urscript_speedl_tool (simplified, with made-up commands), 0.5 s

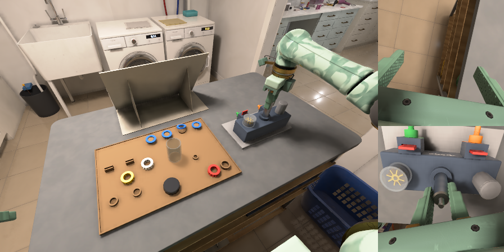R 306 382 515, 1 100 0, 73 0 68, 23. L -493 446 117, -18 91 38, 91 0 42, 110. Base. Head -25 44. Camera 526, 0 70 72, 100 0 0

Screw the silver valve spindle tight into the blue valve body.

right: speedl(in_tool([0.001, 0.000, -0.001, -0.01, -0.01, 2.09]), a=5)
right: rq_move(223)
left: speedl(in_tool([0.000, 0.000, 0.000, 0.00, 0.00, 0.00]), a=5)
left: rq_move(0)
set_base([0.000, 0.000, 0.000])
set_head([0.00, 0.00])
